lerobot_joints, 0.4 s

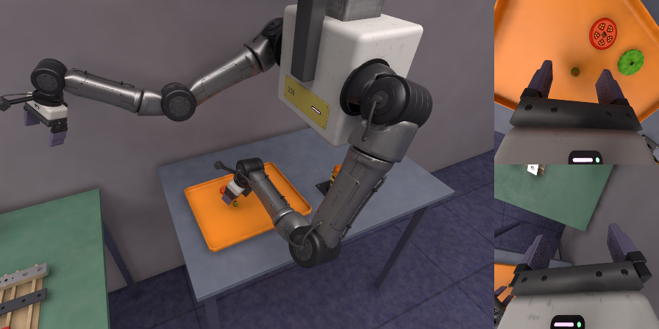R joints 63 0 10 54 -11 -90 136, 768 -290 389, 45 -8 -89, 51 -80 33, 94. L joints 24 10 -85 104 13 -73 -152, 259 -123 73, 21 -37 -90, -87 -49 0, 73. Torso joints 557. Base. Camera 525 584 846, -32 -70 -64, -91 41 0
{"right_j1.pos": 63.3, "right_j2.pos": -0.5, "right_j3.pos": 9.6, "right_j4.pos": 54.0, "right_j5.pos": -10.8, "right_j6.pos": -89.8, "right_j7.pos": 135.5, "right_grip.pos": 100, "left_j1.pos": 23.9, "left_j2.pos": 9.7, "left_j3.pos": -85.1, "left_j4.pos": 104.0, "left_j5.pos": 13.3, "left_j6.pos": -73.2, "left_j7.pos": -152.3, "left_grip.pos": 78, "t1.pos": 557.2, "forward.pos": 0.0, "left.pos": 0.0, "turn_left.pos": 0.0}

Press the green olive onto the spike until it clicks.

{"right_j1.pos": 63.4, "right_j2.pos": -0.5, "right_j3.pos": 9.7, "right_j4.pos": 54.0, "right_j5.pos": -10.8, "right_j6.pos": -89.8, "right_j7.pos": 135.5, "right_grip.pos": 100, "left_j1.pos": 23.9, "left_j2.pos": 9.6, "left_j3.pos": -85.2, "left_j4.pos": 102.3, "left_j5.pos": 13.3, "left_j6.pos": -71.7, "left_j7.pos": -152.5, "left_grip.pos": 78, "t1.pos": 557.2, "forward.pos": -0.2, "left.pos": 0.0, "turn_left.pos": 0.0}
